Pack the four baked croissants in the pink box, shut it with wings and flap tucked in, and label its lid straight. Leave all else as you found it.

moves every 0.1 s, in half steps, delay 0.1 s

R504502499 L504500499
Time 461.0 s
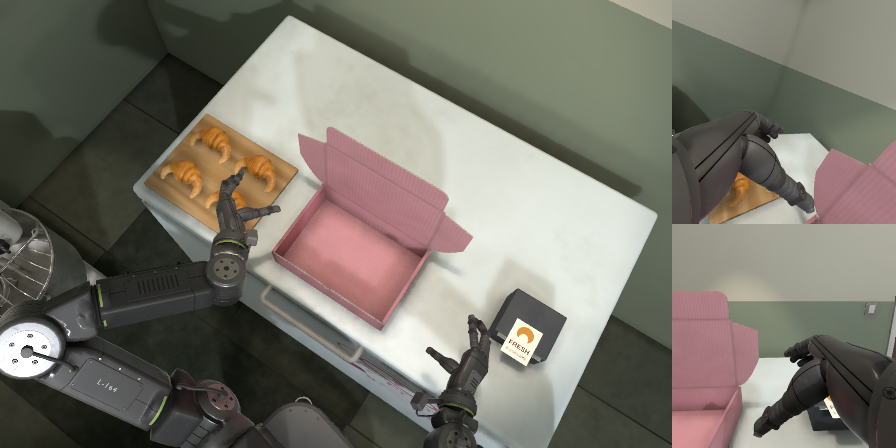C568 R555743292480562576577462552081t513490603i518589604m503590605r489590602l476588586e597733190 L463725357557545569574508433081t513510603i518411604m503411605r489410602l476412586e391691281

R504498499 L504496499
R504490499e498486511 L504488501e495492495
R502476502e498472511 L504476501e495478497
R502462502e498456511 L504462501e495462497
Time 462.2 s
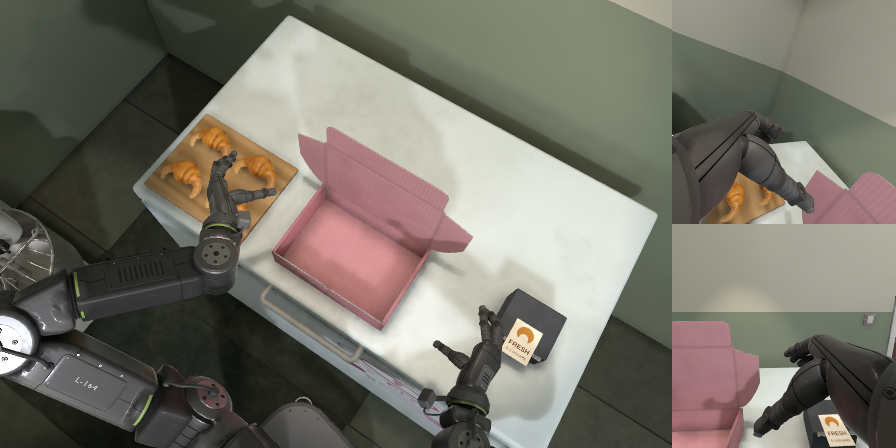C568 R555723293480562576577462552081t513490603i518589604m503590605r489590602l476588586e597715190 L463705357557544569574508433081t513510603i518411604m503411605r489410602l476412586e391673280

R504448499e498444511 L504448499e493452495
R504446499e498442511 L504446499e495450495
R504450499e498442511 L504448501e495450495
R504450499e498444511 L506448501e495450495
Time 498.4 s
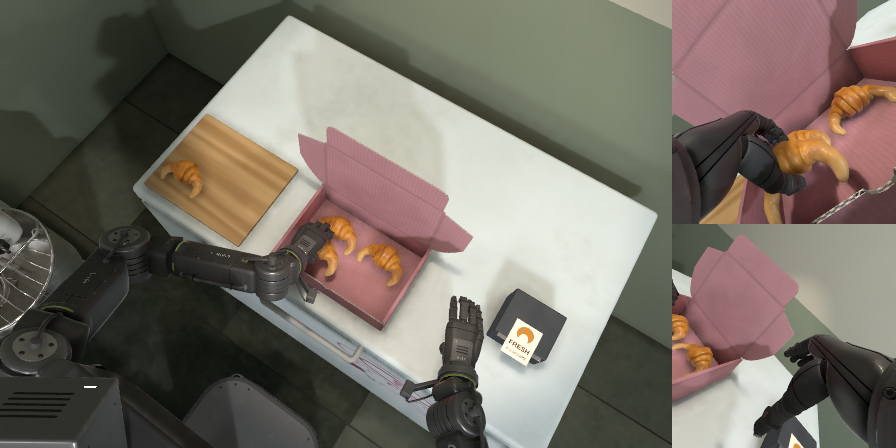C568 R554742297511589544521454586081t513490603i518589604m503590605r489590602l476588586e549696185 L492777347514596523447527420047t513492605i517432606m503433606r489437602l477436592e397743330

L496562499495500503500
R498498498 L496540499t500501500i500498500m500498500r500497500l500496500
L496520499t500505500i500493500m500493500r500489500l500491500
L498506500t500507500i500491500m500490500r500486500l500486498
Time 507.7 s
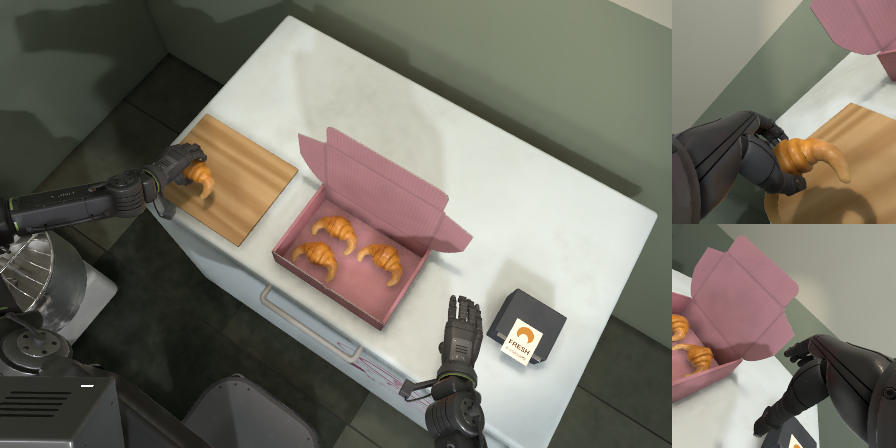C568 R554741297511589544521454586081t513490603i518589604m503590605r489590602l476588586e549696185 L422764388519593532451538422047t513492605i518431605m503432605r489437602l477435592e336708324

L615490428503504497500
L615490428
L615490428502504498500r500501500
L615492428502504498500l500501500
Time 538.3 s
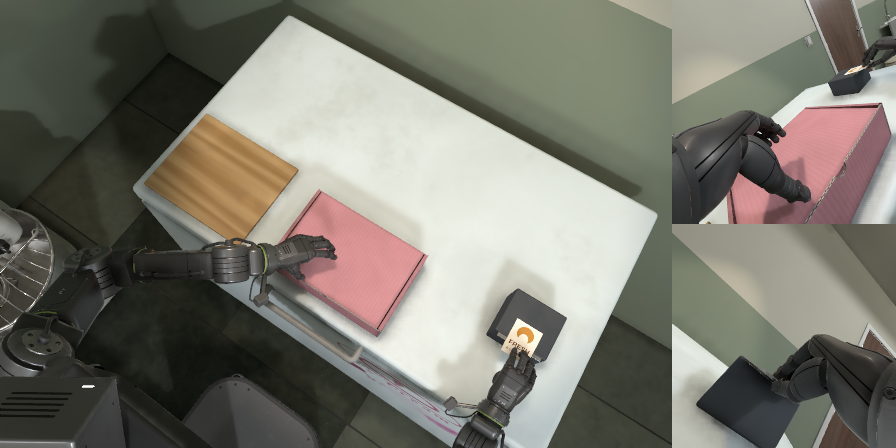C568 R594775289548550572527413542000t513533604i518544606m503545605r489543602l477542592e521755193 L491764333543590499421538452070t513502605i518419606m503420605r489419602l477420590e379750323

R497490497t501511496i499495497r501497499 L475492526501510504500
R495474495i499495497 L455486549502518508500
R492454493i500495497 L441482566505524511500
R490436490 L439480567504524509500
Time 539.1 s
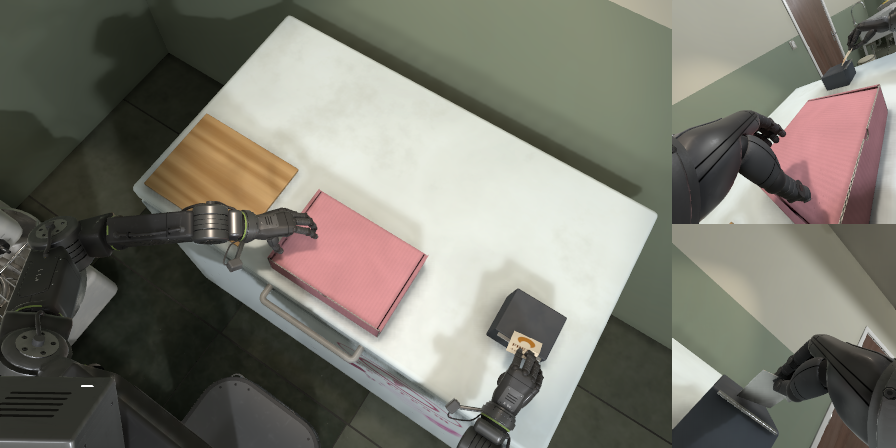C568 R593762287548550572527414542000t511535604i518542605m503546605r490540602l477542592e521753187 L480761345537593495412534466070t513502605i518419606m503420605r489419602l477420590e369736332

hold
R498498498
hold
Rt504510496i500498498m500497499
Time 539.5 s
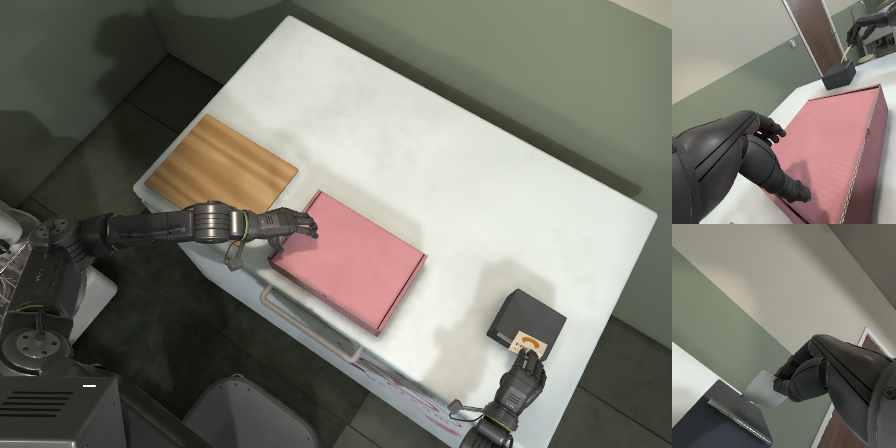C568 R593759286548550572527414542000t511535604i517542605m504545604r490540602l477542592e521752186 L480761345537593495412533466070t513502605i518419606m503420605r489419602l477420590e369736332

hold
hold
hold
hold
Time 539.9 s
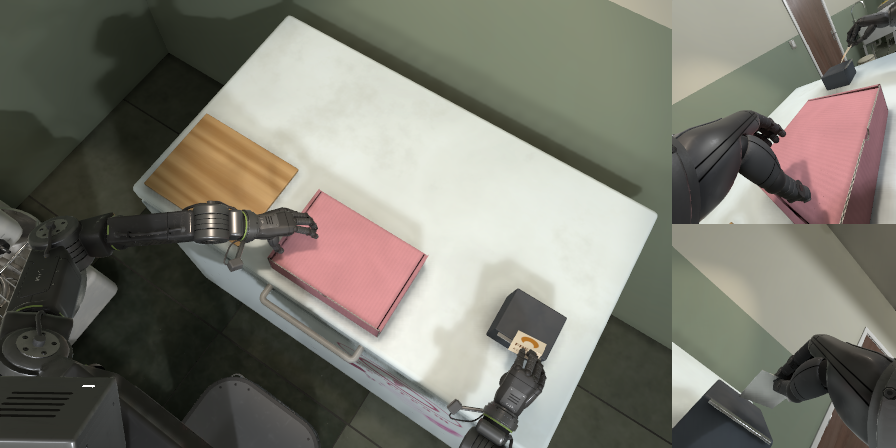C568 R593759286548550572527413542000t512534604i517542605m504545605r490540602l477542592e521752186 L480761345537593495412533466070t513502605i518419606m503420605r489419602l477420590e369736332

Re493508508
hold
Re485516514
hold
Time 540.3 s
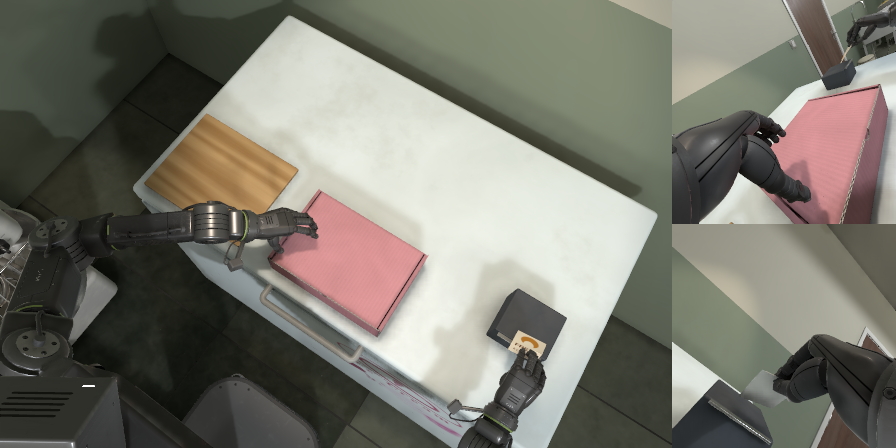C568 R593759286548550572527413542000t512534604i517542605m504545605r490540602l477542592e520753187 L480761345537593495412533466070t513502605i518419606m503420605r489419602l477420590e369736332

Re485516516
hold
Re483518516
hold
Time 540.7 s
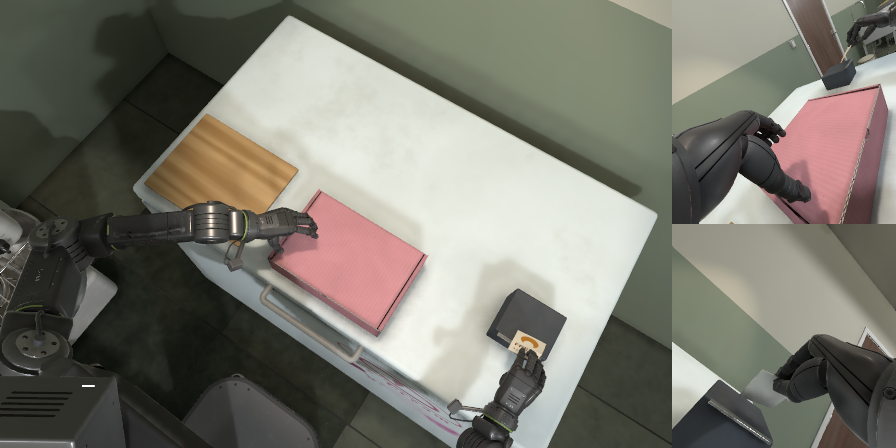C568 R593759286547550572527413542000t512534604i517542605m504545605r490540602l477542592e518755189 L480761345537593495412533466070t513502605i518419606m503420605r489419602l477420590e369736332

R483494506505500505500e480516513 L500500502501504504500
R452482523512498518500e484510500 L506500509501512512500
R421472540518496527500t505510497i500497498 L511500514502518520500
R399472553518496527500 L514500517501522524500
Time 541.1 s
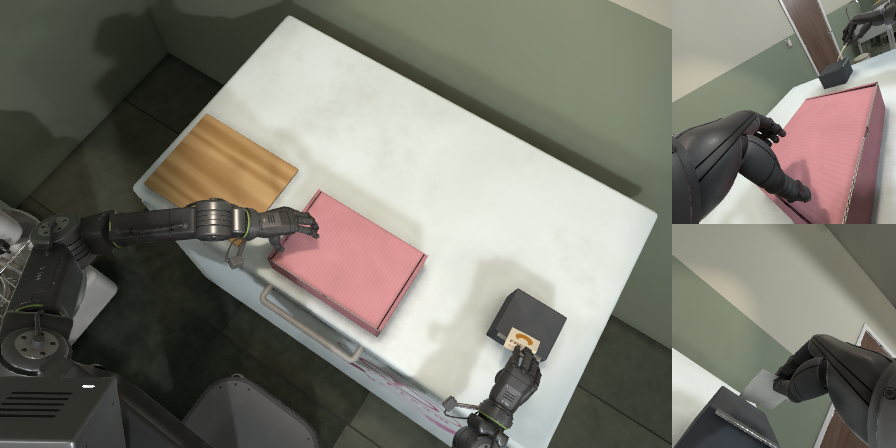C568 R589758289544550574532414539000t512534604i517542605m504545605r490540602l477542592e515757190 L480761346533594494410530470070t513502605i518419606m503420605r489419602l477420590e370735333

R389478561515496521500 L516498517501522524500
R383488565 L516500517501522524500
R380494567 L516500517501522524500
R380498569 L516500517501522524500
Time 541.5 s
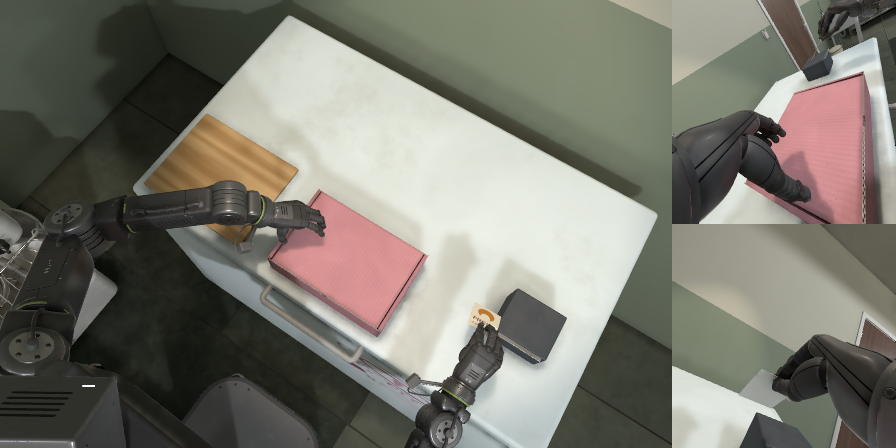C568 R570755299537549579542415533000t513534604i517542605m504545605r490540602l477542592e511760191 L483762349518598492403516482070t513502605i518419606m503420605r489419602l477420590e378730338

R380498569e451532548 L516498517503522524500
R380500569e448530552 L516498517503522524500
R380500569500500500500 L516500517503522524500
R380500569 L518500517501522524500
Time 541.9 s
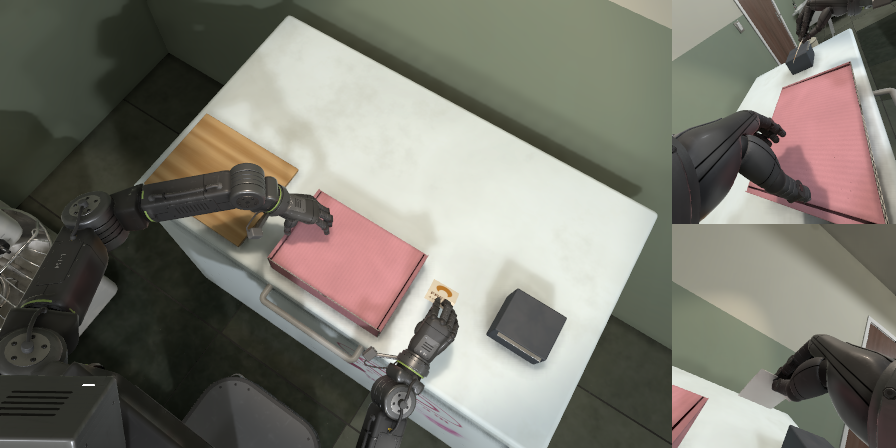C568 R552755310538549579542415533000t513534604i517542605m504545605r490540602l477542592e502766198 L485762352504600491400504494070t513502605i518419606m503420605r489419602l477420590e387726340

R381500571e444520562 L515500513502518520500
R381500571e465512557 L508498507501512512500
R384504569e489504554
R388508566e501500553 L500498498
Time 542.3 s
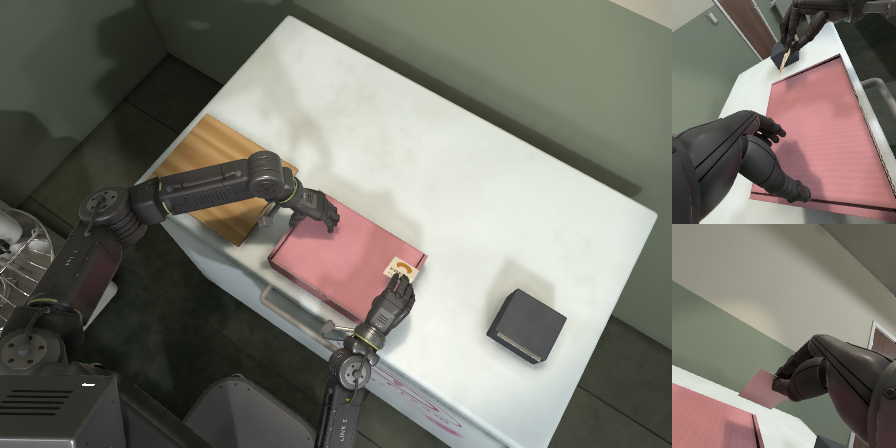C568 R529755324538549579542415533000t513534604i517542605m504545605r490540602l477542592e492770208 L487762354491599492401491505070t513502605i518419606m503420605r489419602l477420590e397723342

R393514564e512496557
R395518564e520492563
R414518554e519490559
R446512532e514492538
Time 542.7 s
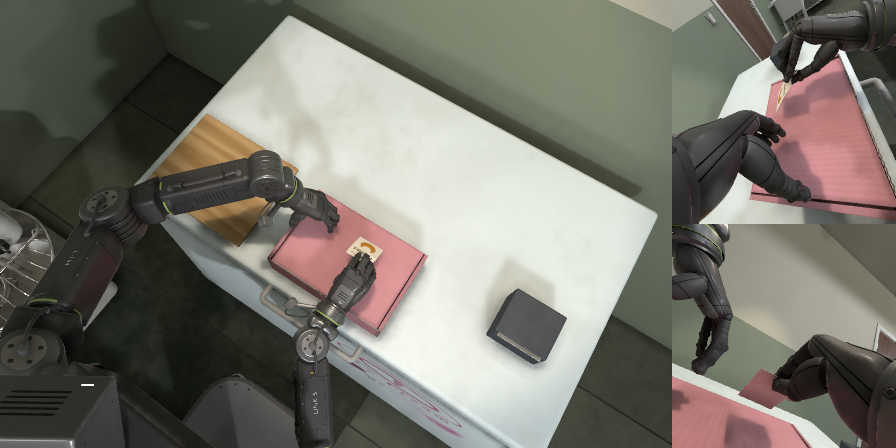C568 R511758336538549579542415532000t513534604i517542605m504545605r490540602l477542592e492770218 L487762354491599492401491506070t513502605i518419606m503420605r489419602l477420590e397723342

hold
hold
hold
Rt502510496i500498498
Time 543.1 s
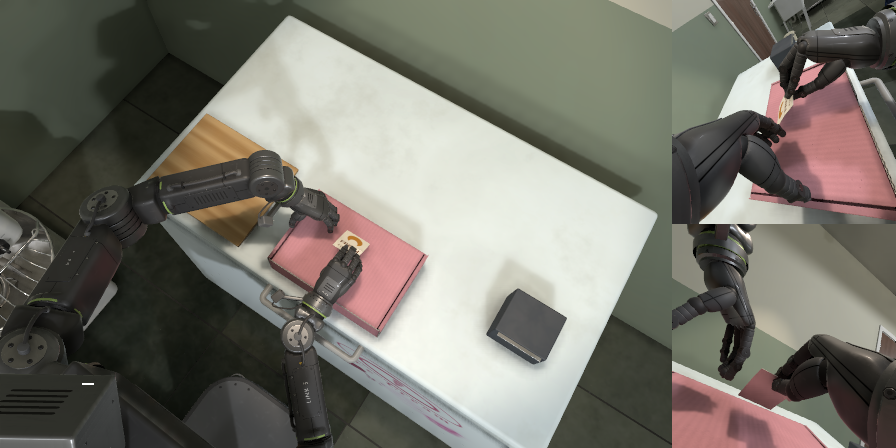C568 R506759339538549579541415533000t513534604i517542605m504545605r490540602l477542592e494769223 L487762355491599492401491506070t513502605i518419606m503420605r489419602l477420590e397723342

hold
hold
R502500498
hold
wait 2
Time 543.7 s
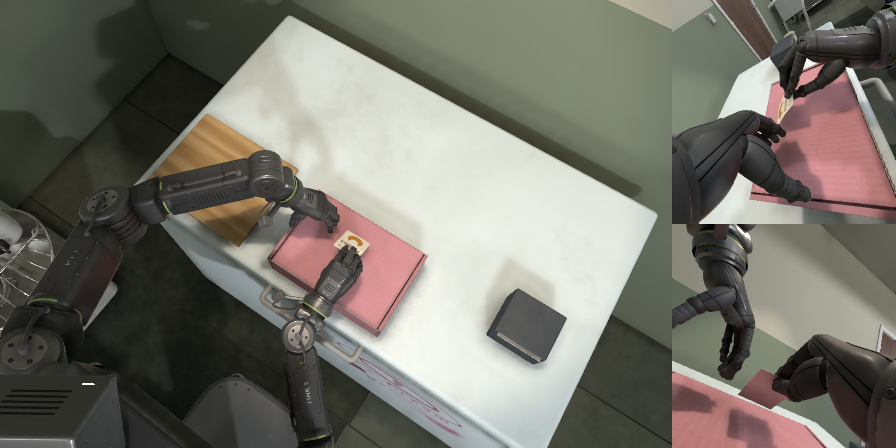C568 R506759339537549579542415533000t513534604i517542605m504545605r490540602l477542592e494769223 L487762355491599492401491506070t513502605i518419606m503420605r489419602l477420590e397723342

R499516496500502498500e513498501 L516502488
R497534495497502497500e521496502 L530508479
R496542491490502500500e516496499 L545512470
R493538487483502508500e507498494 L548514467
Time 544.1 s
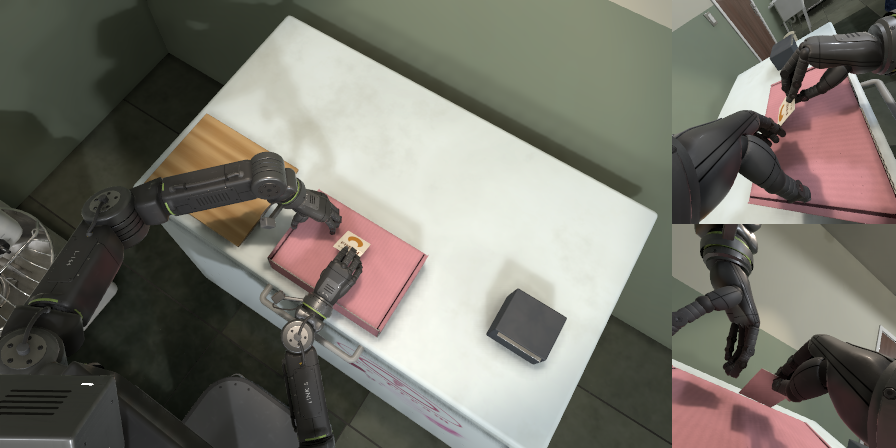C568 R506761339539549578541415533000t513534604i517542605m504545605r490540602l477542592e495768223 L489763353491599492401491506070t513502605i518419606m503420605r489419602l477420590e399723341

R493532485478500513500e507498496 L546516467
R491528486477500515500e508498498 L542518468
R494520491482500512500 L533526474
L524532478
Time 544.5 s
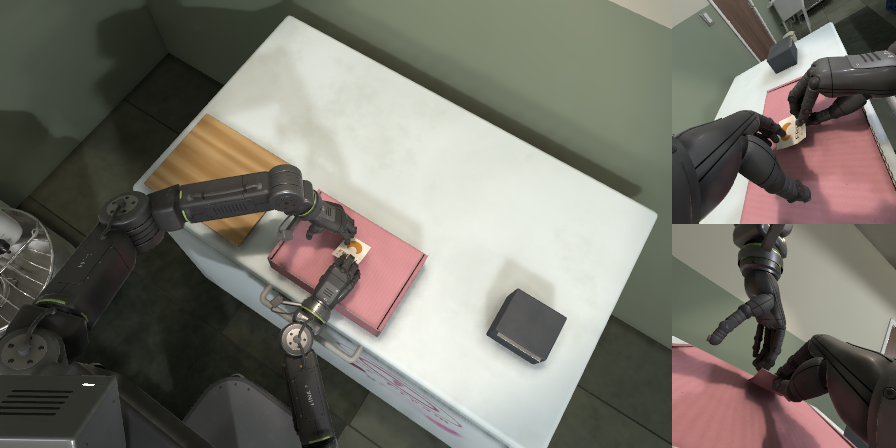C568 R505768337536559572546421542000t513534604i517542605m504545605r490540602l477542592e497768222 L497766348491599492401491506070t513502605i518419606m503420605r489419602l477420590e406725339

L513532487
R500498498t502508497i500501500m500498499 L507528492
Rt501503499i500499500m500499500 L501516496
Rt500499500i500501500m500501500r500501500l500501500
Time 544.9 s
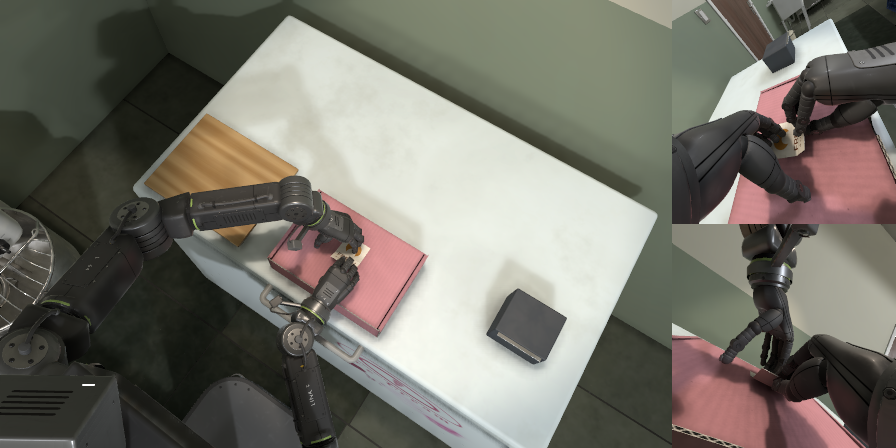C568 R505769336534563569548425545000t513534604i517542605m504545605r490540602l477542592e497768222 L501771346491599492401491506070t513502605i518419606m503420605r489419602l477420590e409727337

Rt500498500m500501500r500502500l500502500 Lm501498501
Rt500498500i500502501m500502500r500503500l500503500
Rt500498500i500505501m500503500r500503500l500503500
Rt500495500i500509501m500506500r500507500l500505500
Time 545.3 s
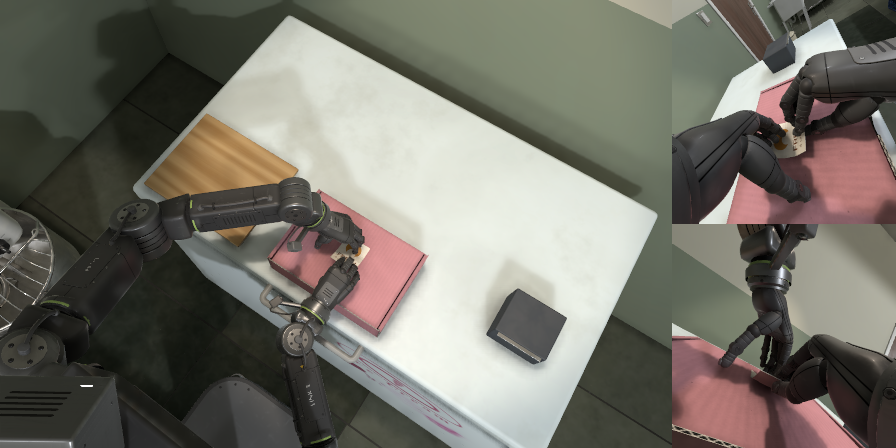C568 R505769336534563570548425545000t513532604i517542605m504546605r490542602l477544592e497768222 L501771346492599492400492506070t513502605i518419606m503421605r489419602l477420590e409727337

Rt500490500i500513500m500508500r500509500l500510500 Lm501497501
Rt501489500i500510500m500505500r500508500l500508500
Rt501491500i500504499r500507501l500505500
R497498497t501494500l500504500 L497506497
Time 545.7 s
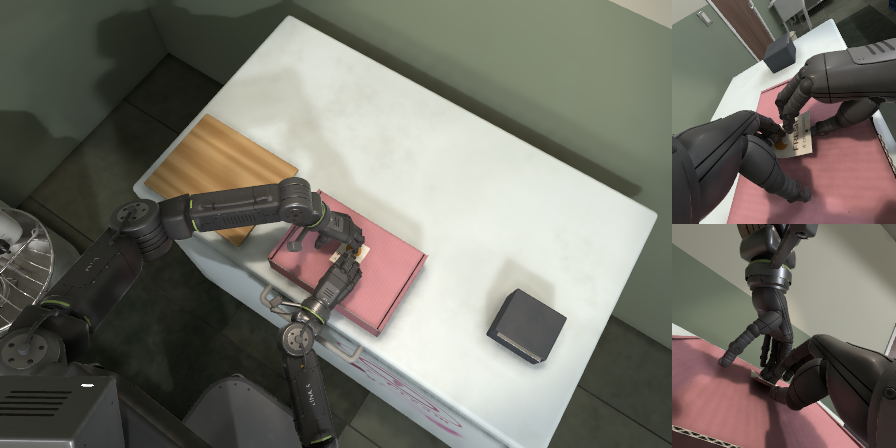C568 R505769336534563569548425545016t512525604i517553606m504553605r490550601l477551592e497768222 L501771346492599492400493506070t513502605i518419606m503421605r489419602l477420590e409727337

R491496488495500503500 Lm500496502
R487496478491500506500
R481494471487500507500t500499500r499500500 Lm499495502
R481492467489500506500t500503500 Lm499494501
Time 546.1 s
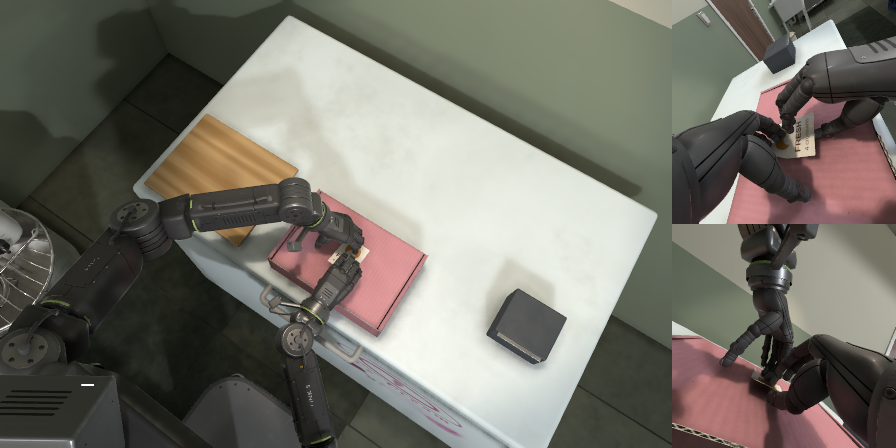C568 R504769336534564569549426546022t513519604i517554605m504554605r490555602l477556592e497768221 L501771345492599492400493506069t513502605i518419606m505422605r489419602l477420590e409727337

R478488464493500506500t500505500
R478484458496498501500t500499500i500506500m500506500r500506500l500506500 L500506500m499494500
R497472451495496489500t500492500i500511500m500512500r500511500l500510500 L500496498
R521462448493494477500t500486500i500515500m500515500r501511500l500515500 L497484495m498494500
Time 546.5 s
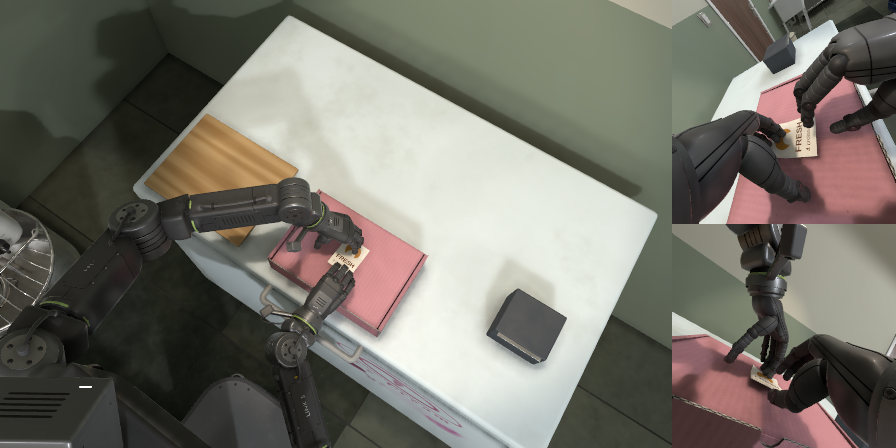C568 R500768329531570565551430550022t513521604i517556605m504556605r489556602l477558592e496769217 L501771345492599492400493506070t513502605i518419606m504421606r489419602l477420590e409727337

R544458449492494471500t500483500i500517500m500516500r500514500l500515498e561482460 L485482477m498494500
R553462452492496473500t500482500i500517500m500517500r500515500l500514496e565476461 L475488460m500501500
R554468457496498482500t500484500i500514500m500517500r500519500l500512495 L473506461m501504500
R555476463500500490500t500489499l499509496 L482518475
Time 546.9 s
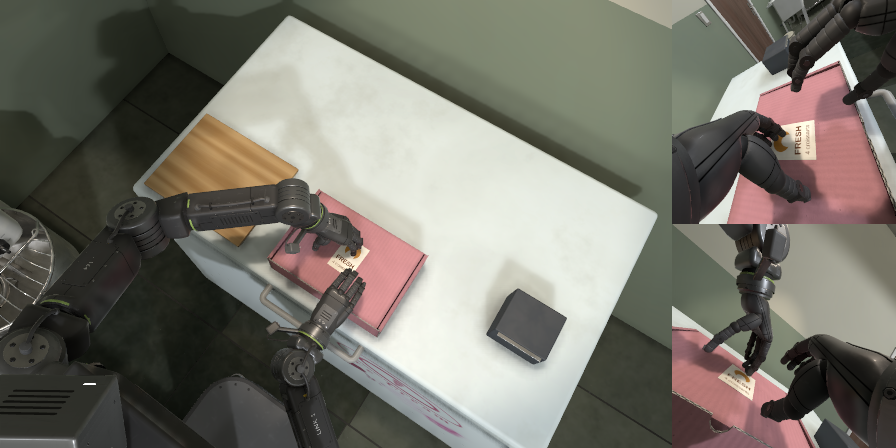C568 R506761320539568563539426555061t513502605i517577606m504576605r489574603l477577591e504767210 L499769343491599492401492506073t513502605i518419606m503415606r489419602l477420590e406727338

R557482469i500505499r500508499 L492520490
R559486471503500497500
R559488473l500501500 L500510498m500501500
R559486473i500501500
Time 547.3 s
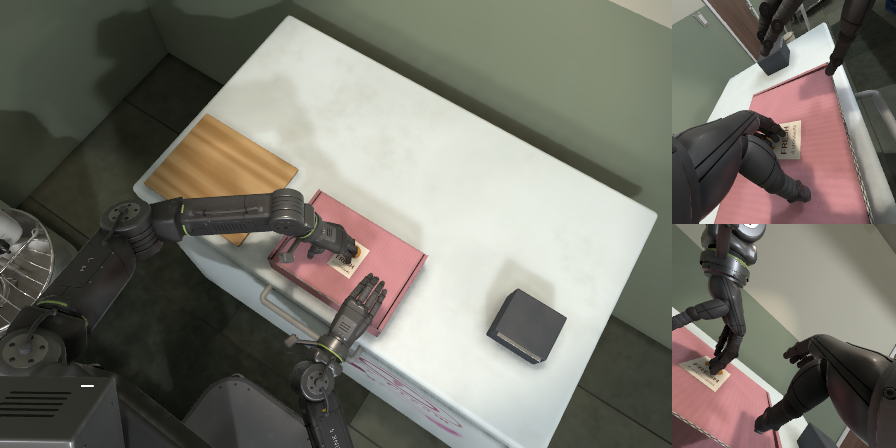C568 R514758315541566563536425555081t513492604i517586605m504587605r489587602l476586587e512762203 L497771340491599492400492506071t513502605i518419606m504419605r489419602l477420590e404729338

R559486473502500498500e544468466 L498506498
R556488473e542468466 L498502498
R539492481e529476475 L496492499
R520494489 L495482495
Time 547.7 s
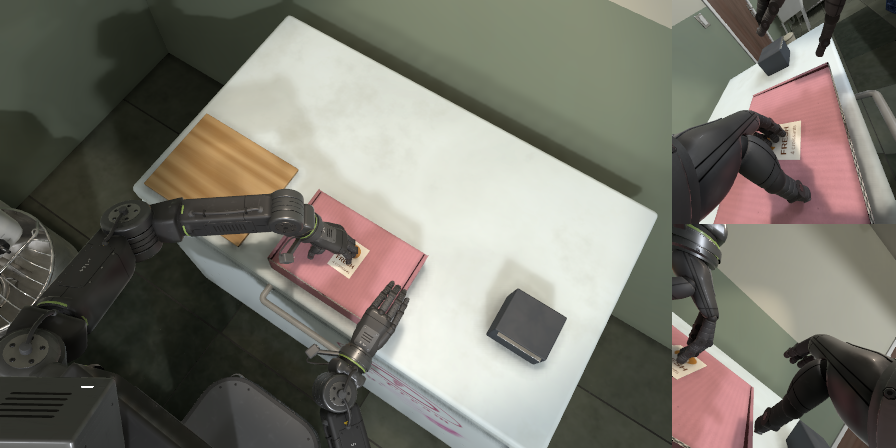C568 R526756310542565564535424554081t513492604i518588605m504587605r489588602l476586587e519757197 L497771340492599492400492506070t513502605i518419606m503419605r489419602l477420590e404729338

L483480477
L473488461e477496507
L473506461
L482520475
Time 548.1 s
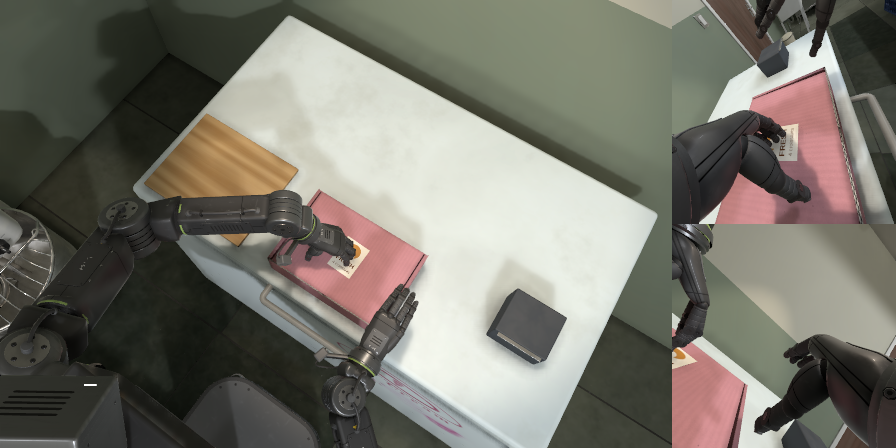C568 R529755309542565564535424554081t513492604i518587605m504587605r489588602l476586587e520755195 L495769337491599492401491506070t513502605i518419606m503420605r489419602l477420590e402728339

L492522492
hold
L500508498
Lm500499501
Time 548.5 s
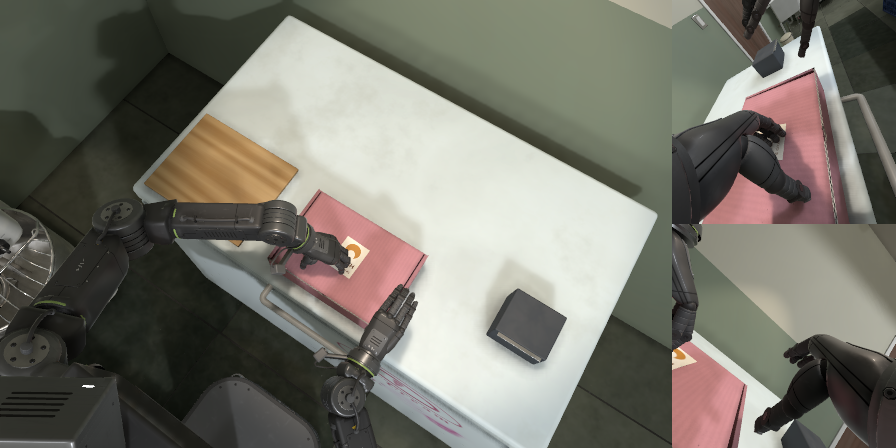C568 R529755309542565564535424554081t513492604i518587605m504587605r489588602l476586587e520756195 L493772334491599492400492506070t513502605i518419606m504420605r489419602l477420590e400729338

hold
Lm500498501
hold
R502498498 L496502501t500503500i500497500m500494501r500496500l499496498
R521490485493496504500 L491480504t500506499i500494499m500489500r500493500l499494497
R545480472486490509500 L481456508500498502500m499487500
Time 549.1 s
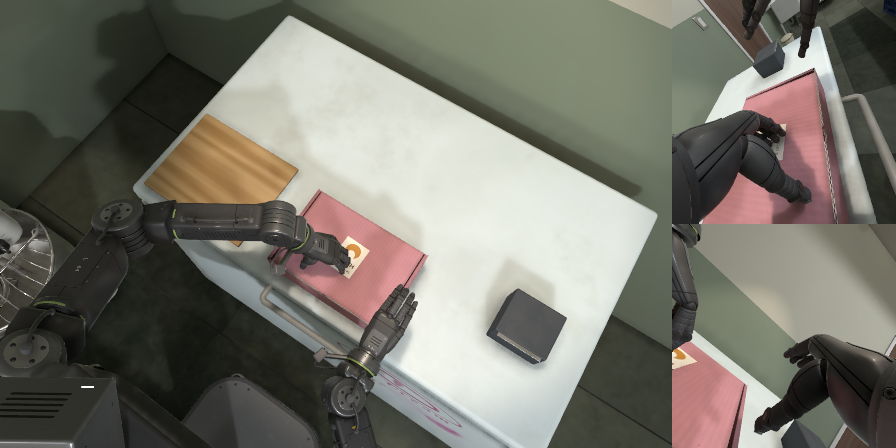C568 R529755309542565564535424554081t513492604i518587605m504587605r489588602l476586587e520756195 L493771334492599492400492506073t513504605i518417605m504420605r489417602l477419589e400729338

R565472461480486511500 L467440518503492495500
R569468458478486513500e588386454 L448438526506484489500m500501500
R566466457476486511500 L430446536508474480500t500501500i500499500l500498499
R564466457476486511500 L418454545511468475500
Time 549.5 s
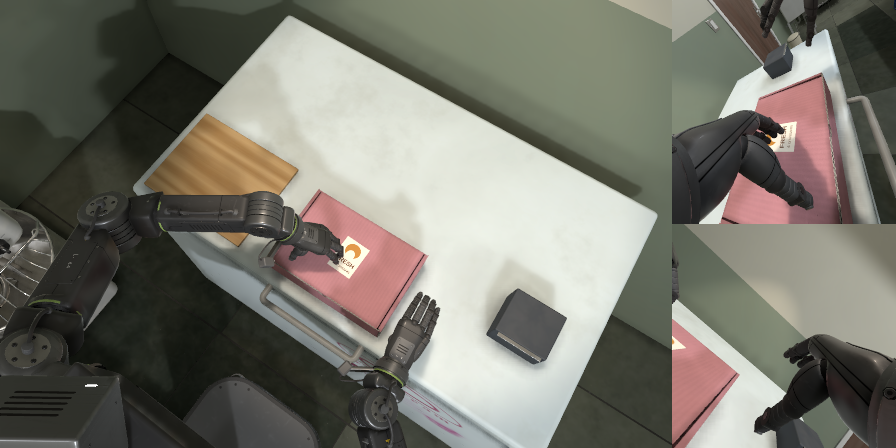C568 R539751302532574559535433565081t513491604i518587605m504587605r489588602l476586587e532743189 L488762337496600494400496500081t513508604i518413605m503410605r489413602l476415587e394726340

R567466459476486511500 L412462548512466473500
R563470461478486511500 L412464548512466473500m500501500
R547478471486492509500 L412464548512464471500
L412464548512464471500
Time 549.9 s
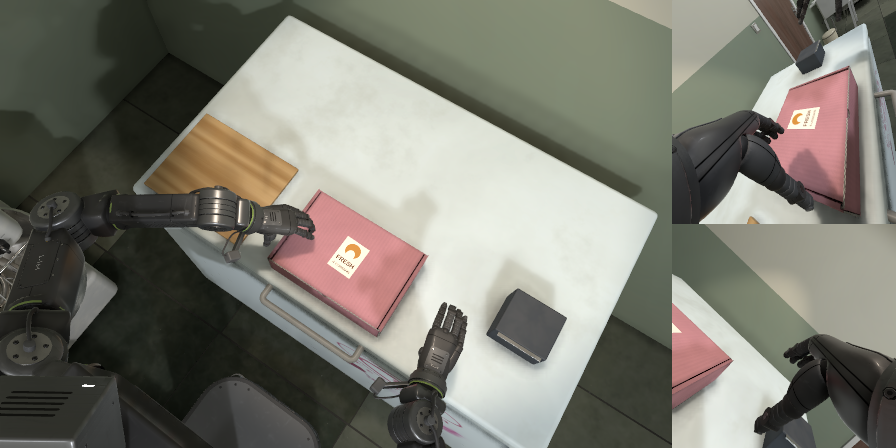C568 R549747296524583551533444576081t513491604i518587605m504587605r489588602l476586587e543720181 L476756345511599501402511482081t512509604i518412605m503412605r489413602l476414587e374725339

L412464548512464471500
L412464548512464473500
R498498498 L414464548512464471500
L420466544512466473500
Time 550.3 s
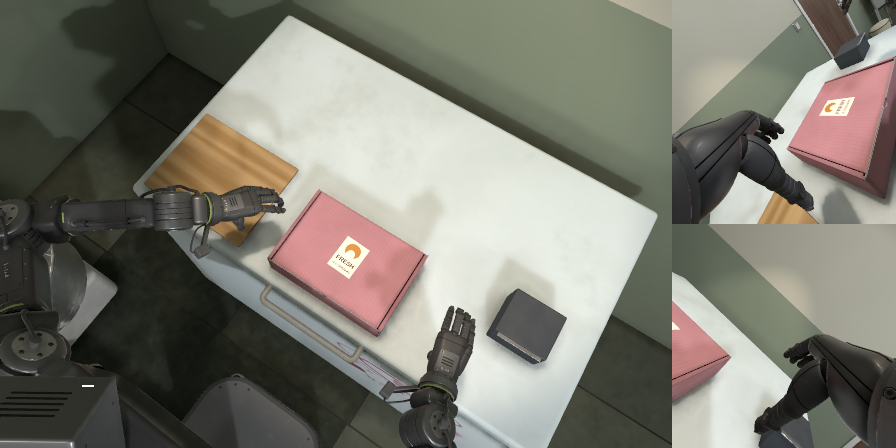C568 R552745294521585549534447578081t513491604i518587605m504587605r489588602l476586587e544714180 L460749355528595514413531461081t512509604i518412605m503412605r489412602l476413587e354721334

L443476529508476482500
hold
hold
hold
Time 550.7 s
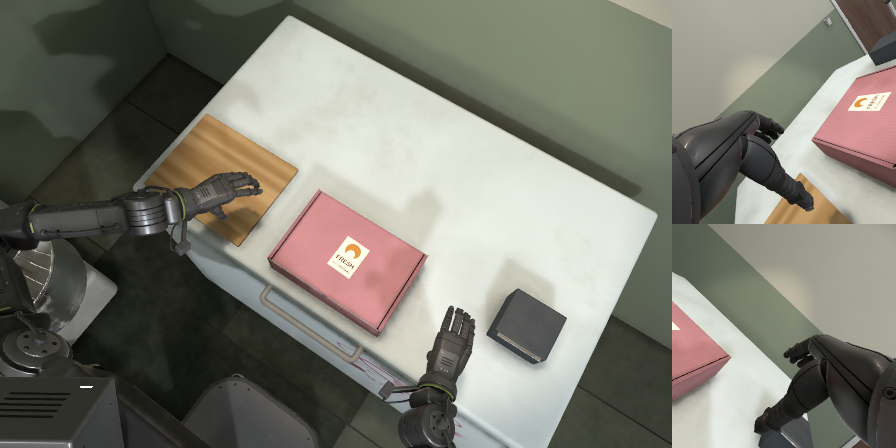C568 R552745294521585549534447578081t513491604i518587605m504587605r489588602l476586587e544714180 L451745360536591522423542452081t512509604i518412605m503412605r489412602l476413587e343716328

hold
hold
hold
hold
R495498497
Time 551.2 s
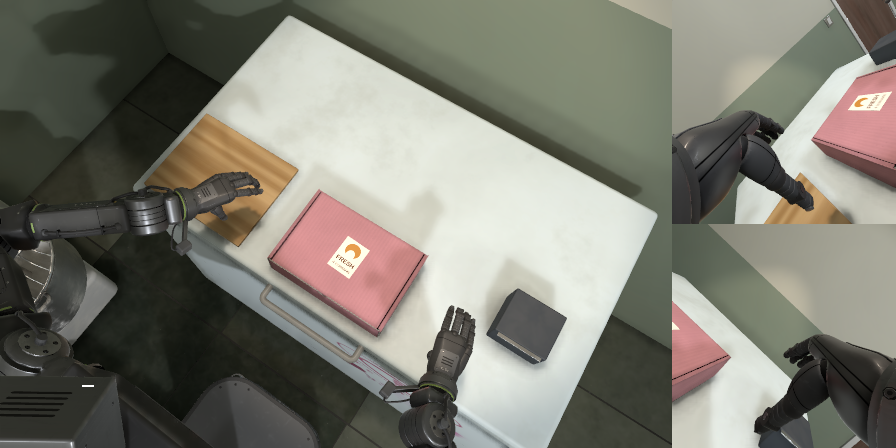C568 R552745294521585549534447578081t513491604i518587605m504587605r489588602l476586587e544714180 L451745360535591522423542452081t512509604i518412605m503412605r489412602l476413587e343716328

hold
hold
hold
hold
hold
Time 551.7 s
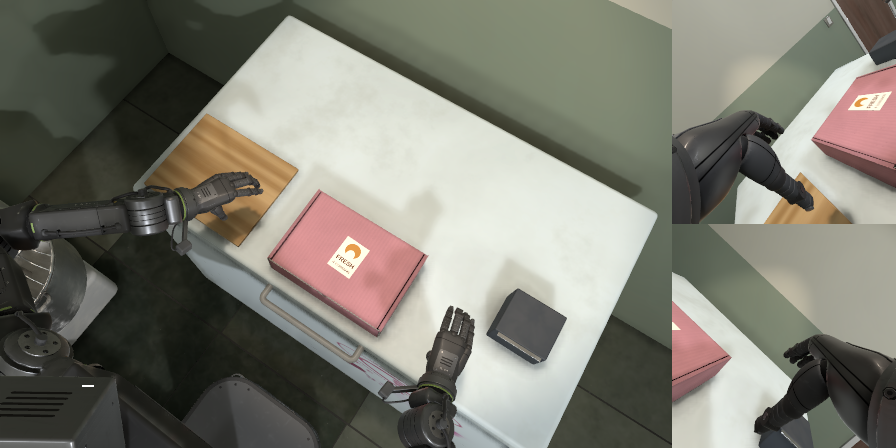C568 R551745294521585549534447578081t513491604i518587605m504587605r489588602l476586587e544714180 L451745360535591522423542452081t512509604i518412605m503412605r489412602l476413587e343716328

hold
hold
hold
hold
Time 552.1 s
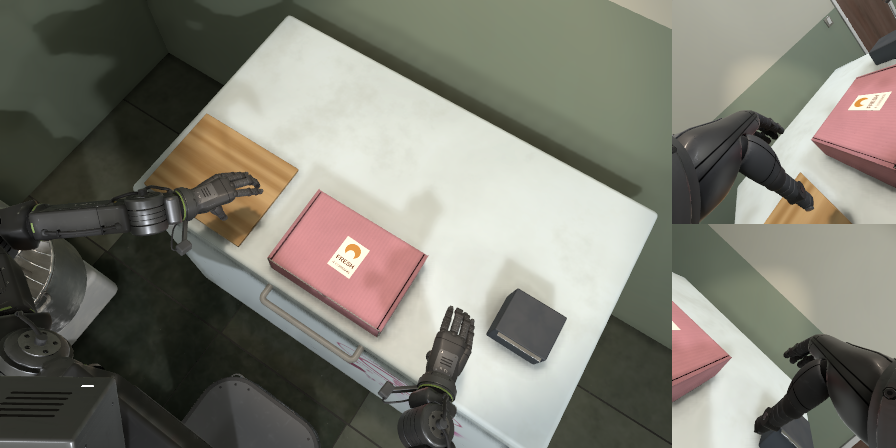C568 R551745294521585549534447578081t513491604i518587605m504587605r489588602l476586587e544714180 L451745360535591522423542452081t512509604i518412605m503412605r489412602l476413587e343716328

done
